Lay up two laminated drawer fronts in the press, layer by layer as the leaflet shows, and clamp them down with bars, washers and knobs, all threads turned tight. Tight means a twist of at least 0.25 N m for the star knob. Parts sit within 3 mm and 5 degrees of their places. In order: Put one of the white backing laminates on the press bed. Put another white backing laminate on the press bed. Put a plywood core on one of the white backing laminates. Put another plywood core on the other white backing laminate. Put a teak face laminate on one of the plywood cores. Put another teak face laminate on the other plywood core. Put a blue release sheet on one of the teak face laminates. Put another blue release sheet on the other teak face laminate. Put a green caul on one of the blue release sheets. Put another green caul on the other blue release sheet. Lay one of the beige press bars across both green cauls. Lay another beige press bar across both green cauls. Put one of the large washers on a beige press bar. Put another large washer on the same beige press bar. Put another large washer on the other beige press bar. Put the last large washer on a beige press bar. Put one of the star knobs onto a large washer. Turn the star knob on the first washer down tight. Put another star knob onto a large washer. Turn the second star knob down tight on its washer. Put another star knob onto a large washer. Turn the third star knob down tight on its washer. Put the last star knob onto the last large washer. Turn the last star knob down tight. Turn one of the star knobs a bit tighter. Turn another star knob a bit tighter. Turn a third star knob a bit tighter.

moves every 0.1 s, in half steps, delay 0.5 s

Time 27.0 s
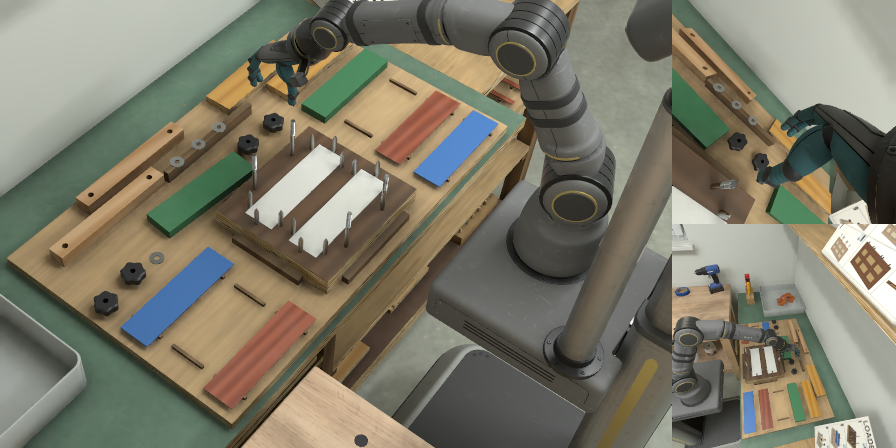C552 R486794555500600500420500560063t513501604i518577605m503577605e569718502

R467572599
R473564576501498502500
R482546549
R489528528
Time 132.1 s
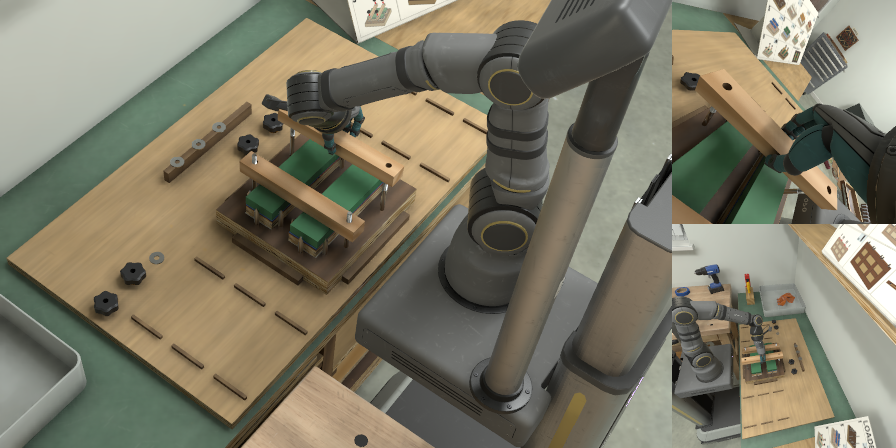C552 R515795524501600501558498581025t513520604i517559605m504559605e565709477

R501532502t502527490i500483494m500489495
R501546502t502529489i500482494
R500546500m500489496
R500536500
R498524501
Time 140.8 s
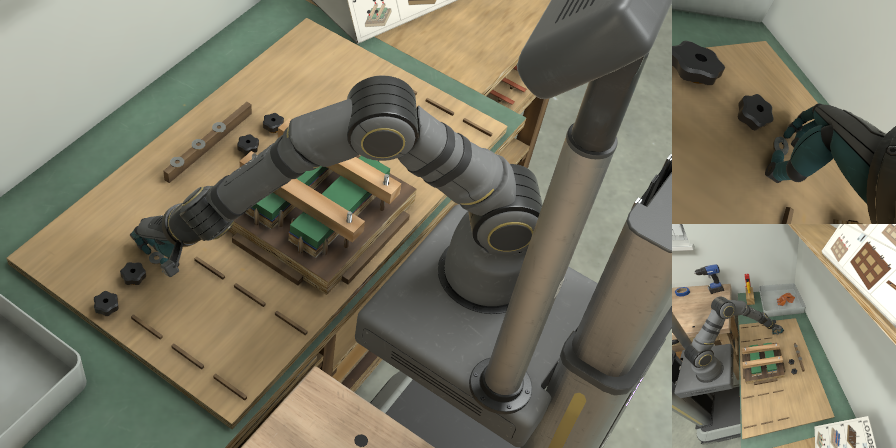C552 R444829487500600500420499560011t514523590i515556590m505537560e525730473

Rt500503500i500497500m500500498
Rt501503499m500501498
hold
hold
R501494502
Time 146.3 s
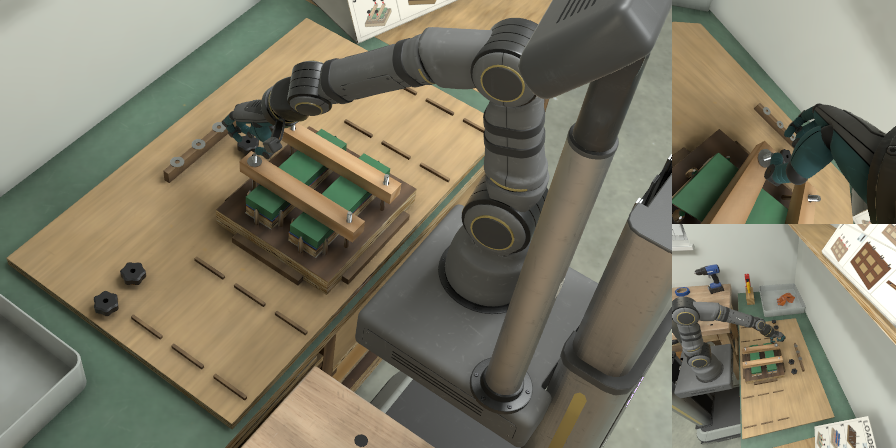C552 R473795522500600500420500560020t513517591i514562591m505537560e561710480

R432572534
R455552522
R475532513
R488514508
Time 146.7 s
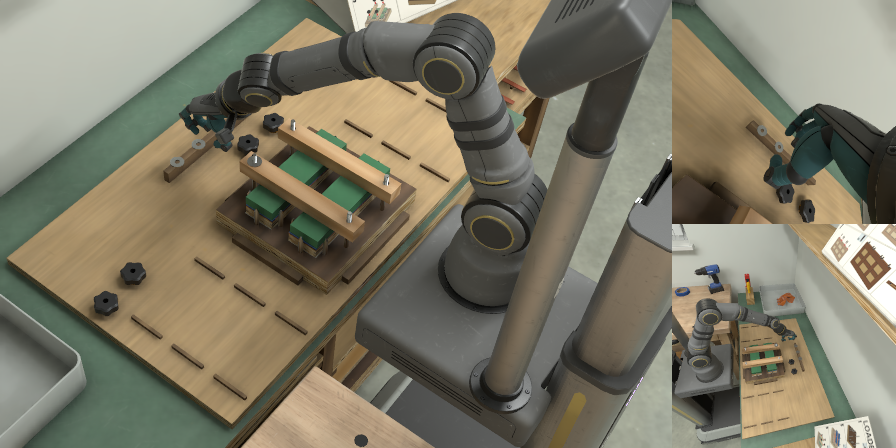C552 R458804529500600500420501560020t513517591i514563591m505537562e542718489

hold
hold
hold
hold
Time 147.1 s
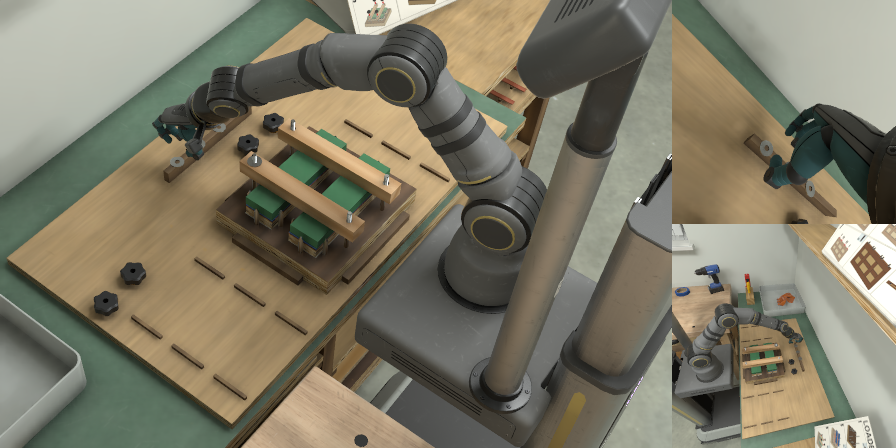C552 R448814534500600500420500560021t513516591i514563591m505537562e532726493

R501520502
R501538502
R501548502
R501540502
R501526502
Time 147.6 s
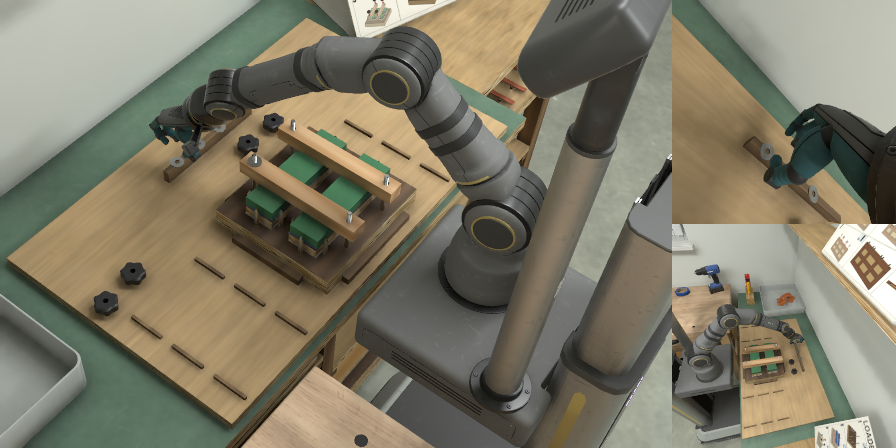C552 R448815534500600500420500560021t513516591i514563591m505537562e532727494

hold
hold
hold
hold
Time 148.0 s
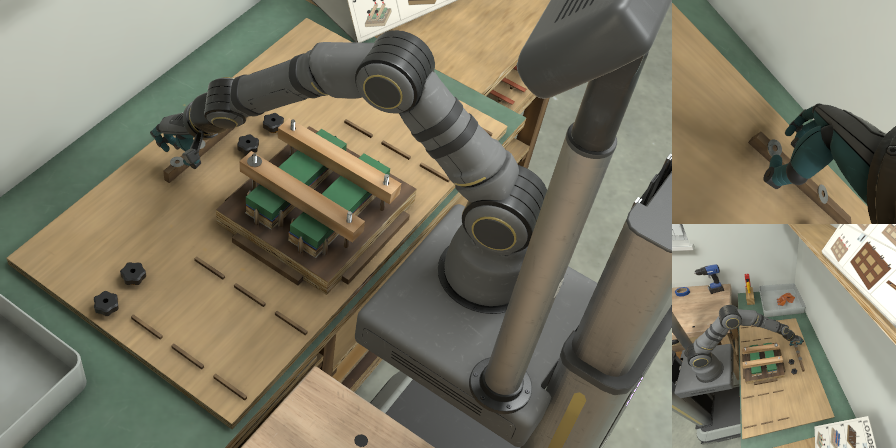C552 R448821534500600500420500560021t513516591i514563591m505537562e529729494

Rt501506500i501495500
Rt501510500i501489501
Rt500502499i500498499
Rt500498500i500499500
Ri500498499
Rt500500499i501494499m500500499
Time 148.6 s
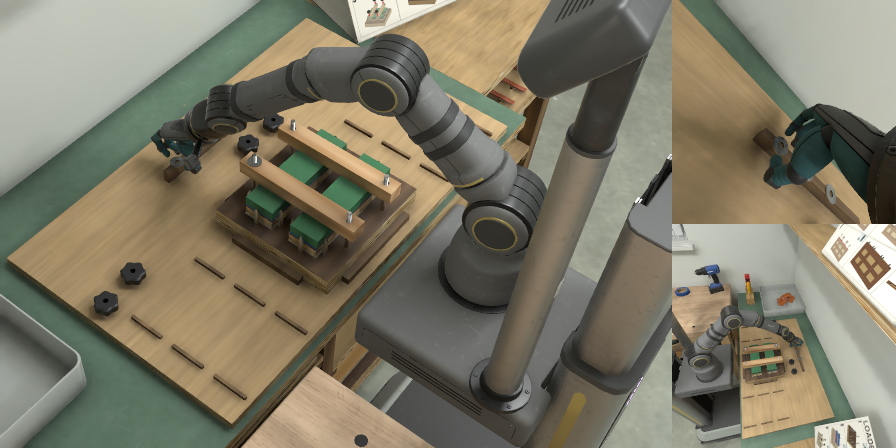C552 R448823534500600500420500560020t513517591i514563591m505537562e528730494

Rt500501500i500499500m500500501
Rt500505500i500497501m500500501
Rt501504501i500498501m500500501
Rt501504500
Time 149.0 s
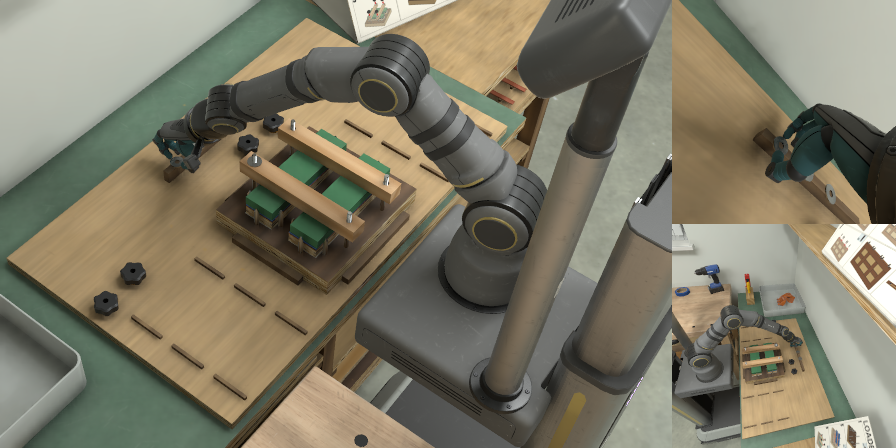C552 R448823534500600500420500560014t514520590i514558591m505537562e528730493

Rt500501499i500498499m500500499
Rt500503498i501496498m500500497
hold
Rt500504498i501495498m500500497
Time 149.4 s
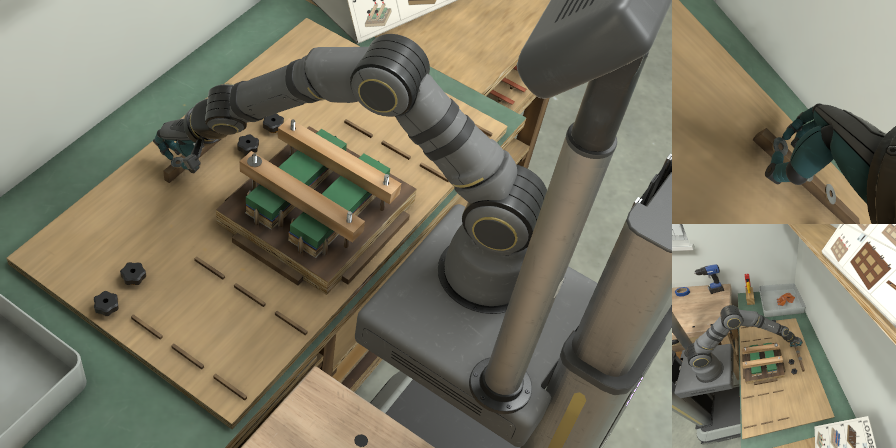C552 R448823534500600500420500560011t514522591i515554592m505537563e528730493

Rm500500497
Rt500503499i500496499
Rt500502499m500500497
hold
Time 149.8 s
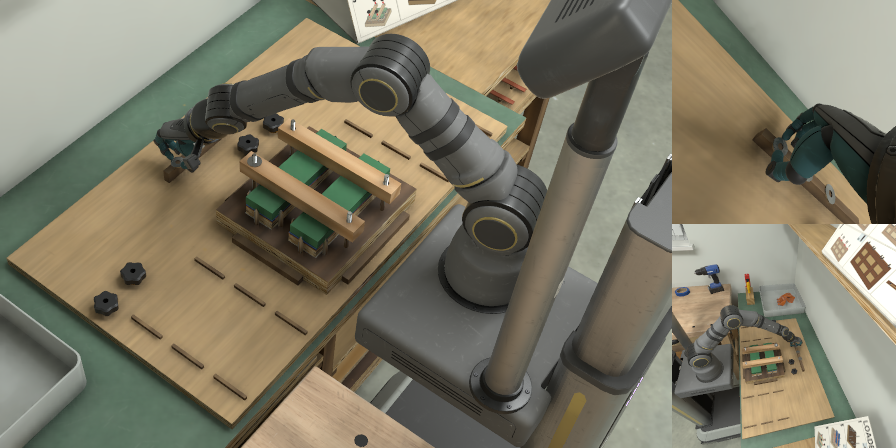C552 R448823534500600500420500560010t514522591i515554592m505537560e528730494

Rm500500499
Rt500503499i501496498
hold
Ri501495498
Rt500504498m500501499
hold
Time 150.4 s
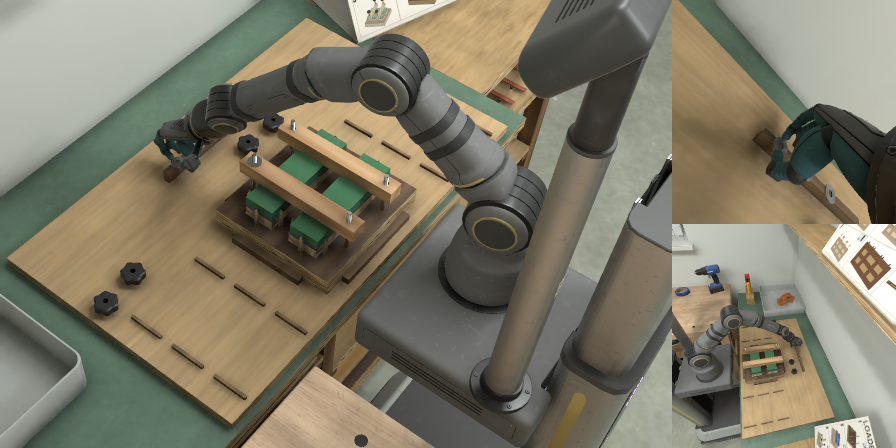C552 R448823534500600500420499560010t514523591i515554592m505537556e528730493

R500500500m500501498
R500492500t500503499m500500499
R500482500502502499500i501496498
R505464497500504500500t500502499m500499501
R514448493500510500500m500499502
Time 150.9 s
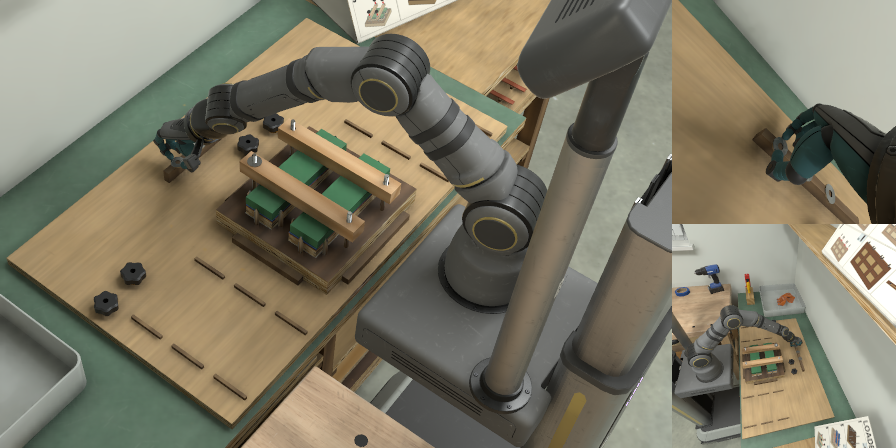C552 R448823534500600500420500560010t514523591i515554592m505537556e528730494

R537436479500522500500
R556430465500536500500
R571428455500544500500
R579428452500550500500
